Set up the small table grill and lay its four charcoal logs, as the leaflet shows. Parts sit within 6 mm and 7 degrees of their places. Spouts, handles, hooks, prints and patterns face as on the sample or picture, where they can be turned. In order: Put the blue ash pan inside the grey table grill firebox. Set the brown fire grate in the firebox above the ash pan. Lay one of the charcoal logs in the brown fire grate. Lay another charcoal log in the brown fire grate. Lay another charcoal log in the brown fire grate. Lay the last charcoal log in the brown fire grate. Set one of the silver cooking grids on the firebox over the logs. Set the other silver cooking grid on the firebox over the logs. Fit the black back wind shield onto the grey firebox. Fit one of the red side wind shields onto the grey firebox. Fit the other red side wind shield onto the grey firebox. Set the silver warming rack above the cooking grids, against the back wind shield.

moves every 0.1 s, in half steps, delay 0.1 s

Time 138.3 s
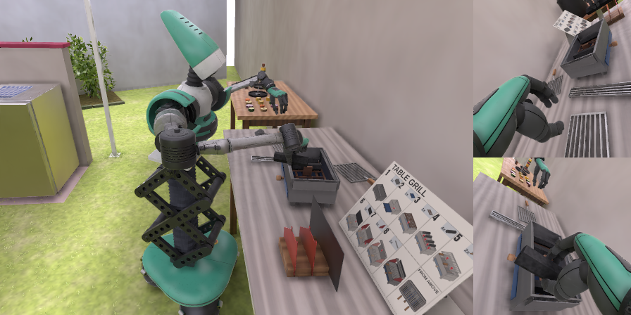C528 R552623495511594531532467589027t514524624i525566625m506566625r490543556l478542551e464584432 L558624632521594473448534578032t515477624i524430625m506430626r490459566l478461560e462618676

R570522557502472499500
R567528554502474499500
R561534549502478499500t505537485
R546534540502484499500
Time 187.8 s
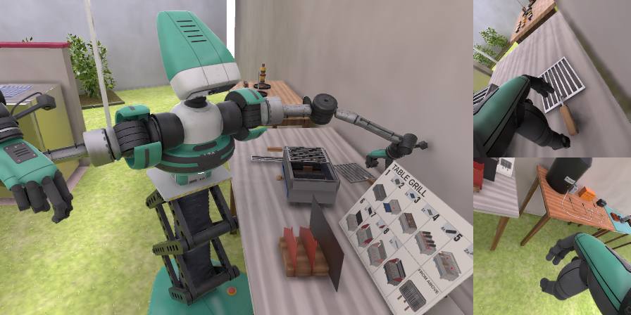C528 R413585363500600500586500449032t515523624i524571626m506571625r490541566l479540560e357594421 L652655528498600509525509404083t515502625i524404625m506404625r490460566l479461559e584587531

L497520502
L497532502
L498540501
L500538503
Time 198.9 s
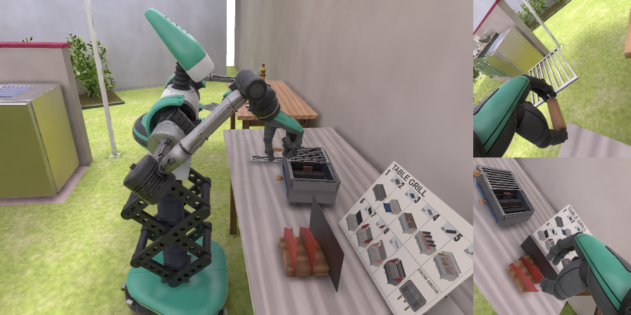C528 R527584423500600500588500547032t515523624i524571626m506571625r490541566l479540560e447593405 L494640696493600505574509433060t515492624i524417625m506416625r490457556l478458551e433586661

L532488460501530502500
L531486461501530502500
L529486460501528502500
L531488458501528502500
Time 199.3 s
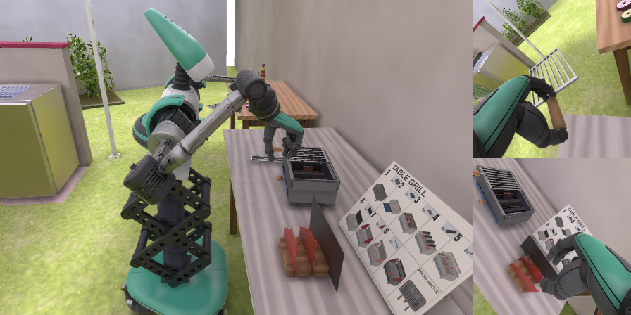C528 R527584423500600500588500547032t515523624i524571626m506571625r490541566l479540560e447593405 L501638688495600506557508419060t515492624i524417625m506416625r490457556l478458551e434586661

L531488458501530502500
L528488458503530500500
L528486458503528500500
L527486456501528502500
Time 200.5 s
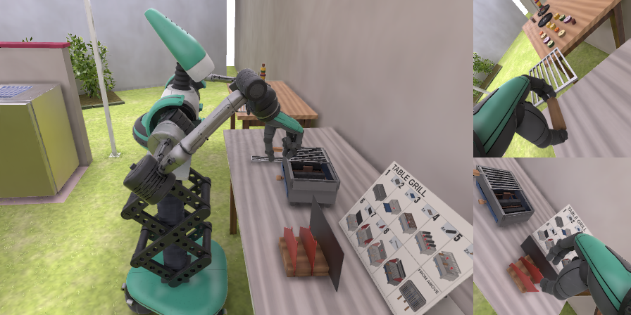C528 R527584423500600500588500547032t515523624i524571626m506571625r490541566l479540560e447593405 L519632659500600507495507400060t515492624i524417625m506416625r490457556l478458551e438586661

L520488451502528499500
L520486451503530500500
L519486450503530500500
L519488450502530499500
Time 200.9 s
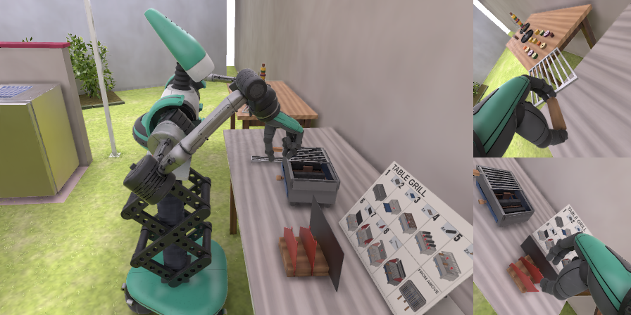C528 R527584423500600500588500547032t515523624i524571626m506571625r490541566l479540560e447593405 L524630649501600506473506404060t515492624i524417625m506416625r490457556l478458551e441586661

L518488451502528499500
L516486449502528499500
L515486448502530499500
L514488449502530499500
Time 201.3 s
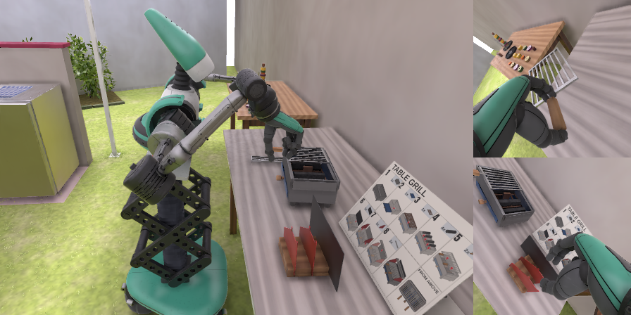C528 R527584423500600500588500547032t515523624i524571626m506571625r490541566l479540560e447593405 L528628638502600505453505412060t515492624i524417625m506416625r490457556l478458551e444587662

L514488449502528499500
L512486447502528499500
L512486447502530499500
L511488446502530499500
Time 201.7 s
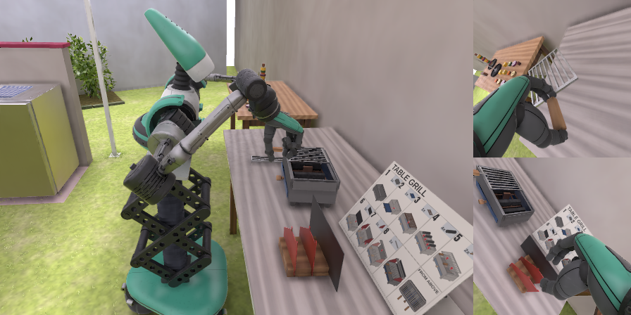C528 R527585423500600500588500547032t515523624i524571626m506571625r490541566l479540560e447593405 L531626626502600504435504424060t515492624i524417625m506416625r490457556l478458551e448587661

L510488447502528499500
L510488447500530497500
L508488448500530497500
L507488447500528497500e516496501
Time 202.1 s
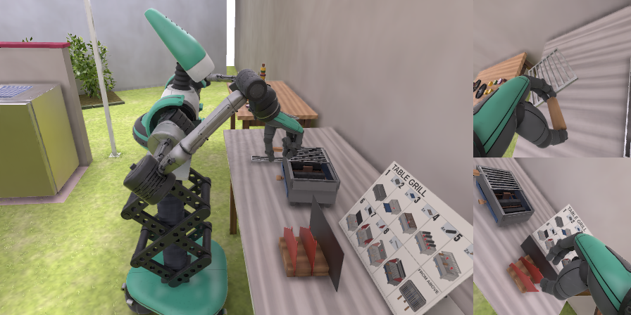C528 R527585423500600500588500547032t515523624i524571626m506571625r490541566l479540560e447593405 L533624615503600502420503441060t515492624i524417625m506416625r490457556l478458551e453587661

L506486445502528496500e517492499
Re503504500 L504486449502528496500
L501492469502518499500
Le498496501
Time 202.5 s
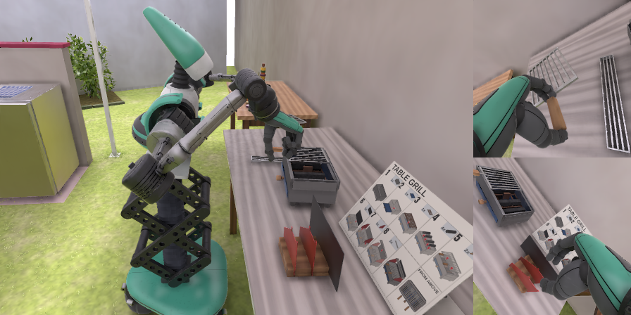C528 R526585423500600500588500547032t515523624i524571626m506571625r490541566l479540560e447592405 L534622604503600502409504458060t515492624i524417625m506416625r490457556l478458551e457587660

hold
L498496501501498494500
hold
L497496500501500494500
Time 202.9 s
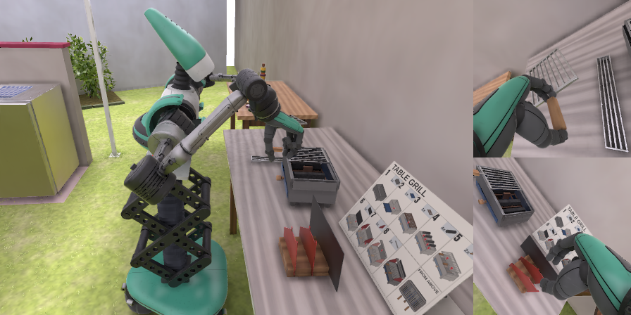C528 R527584423500600500588500547032t515523624i524571626m506571625r490541566l479540560e447593405 L534622604504600501409504459060t515492624i524417625m506416625r490457556l478458551e458587660

L500498500
L500498500502500496500
L500496500502500496500
hold
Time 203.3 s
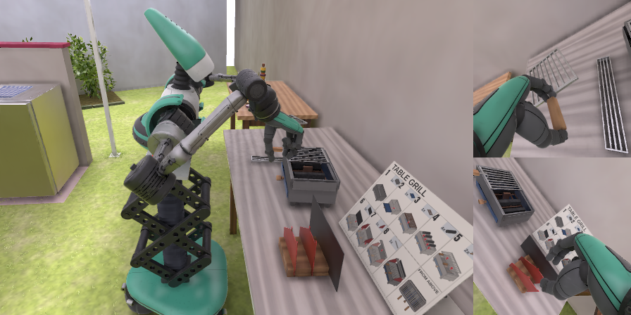C528 R527585423500600500588500547032t515523624i524571626m506571625r490541566l479540560e447593405 L534622604505600501409505459060t515492624i524417625m506416625r490457556l478458551e458587660

Re512510499 L499494496502502496500e506514498
L500492477502512496500
L503492458500524497500
L504482446502530496500
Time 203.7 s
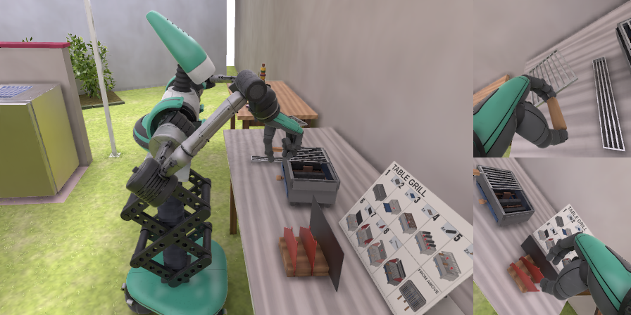C528 R527585423500600500588500547032t515523624i524571626m506571625r490541566l479540560e449595405 L535622600505600501407505464060t516492624i524417625m506417625r490457556l478458551e459589660

L500488444503530498500
L500486444500528497500
L500488444500528497500
L500488444500526497500
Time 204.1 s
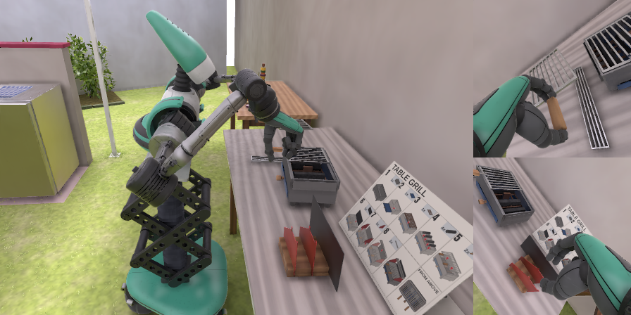C528 R527584423500600500588500547032t515523624i524571626m506571625r490541566l479540560e449595405 L535619589505600500401505485060t516492624i524417625m506417625r490457556l478458551e466589658

L502488443500522497500e539494488
L504488439500518497500
L505490435500514497500t502458490
L509492433499512496500
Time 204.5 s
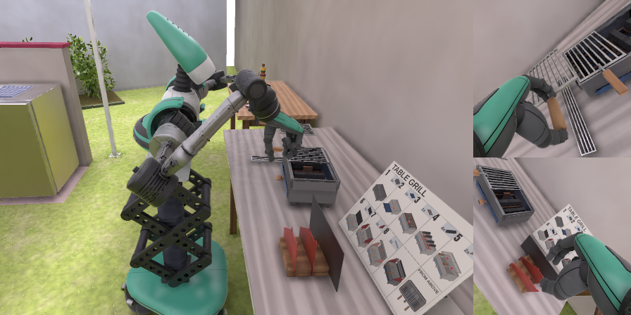C528 R527585423500600500588500547032t515523624i524571626m506571625r490541566l479540560e449595405 L535618576504600500400504501060t516492624i524417625m506417625r490457556l478458551e475589655

L509492430499508496500
L509494427498504497500
L513496425e568494445
L513500422e566492439
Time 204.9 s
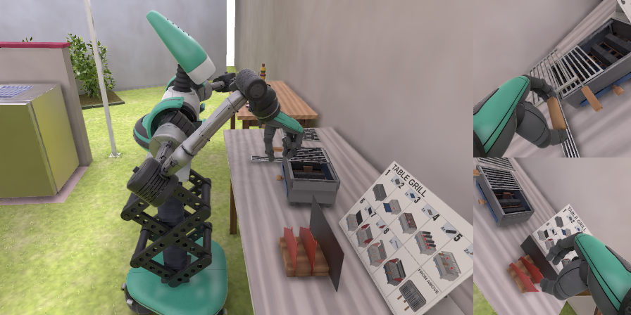C528 R527585423500600500588500547032t515523624i524571626m506571625r490541566l479540560e449595405 L538617560504600499400504507060t515492624i524417625m506416625r490457556l478458551e490589646

L512500420e563492434
L510502419e557494430
L509504420e552498427
L506506420e545496427
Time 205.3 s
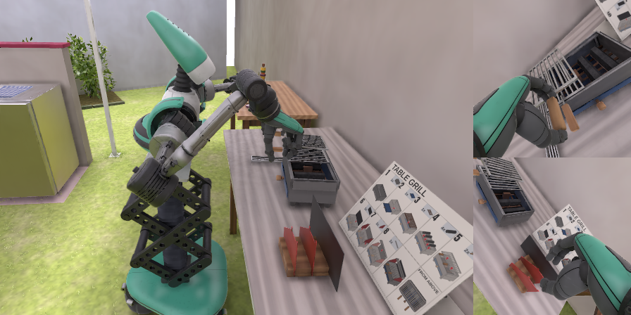C528 R527585423500600500588500547032t515523624i524571626m506571625r490541566l479540560e449595405 L540618543504600499400504507060t515492624i524417625m506416625r490457556l478458551e504588631

L503508422e538494425
L500508422
L497512424
L495514431
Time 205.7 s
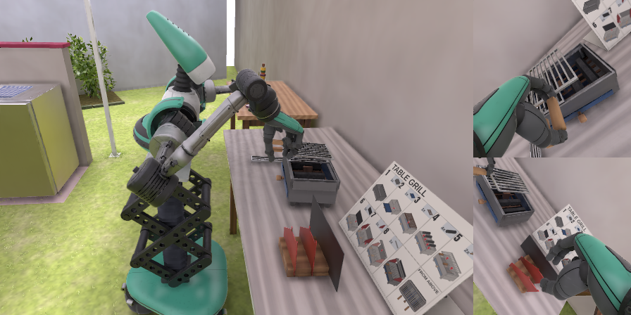C528 R527585423500600500588500547032t515523624i524571626m506571625r490541566l479540560e449595405 L541621526504600499400504507060t515492624i524417625m506416625r490457556l478458551e513587614

L495516441
L495514451
L495512461
L495510471e505498474
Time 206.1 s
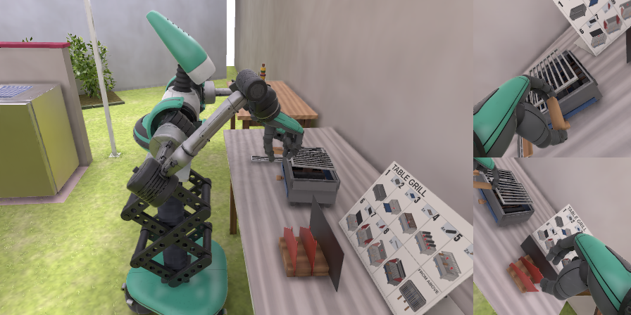C528 R527585423500600500588500547032t515523624i524571626m506571625r490541566l479540560e449595405 L540625513504600499400504506060t515492624i524417625m506416625r490457556l478458551e517589601

L495510481e502498483
L497506490e501500492
L498504497e500500497
L498502501
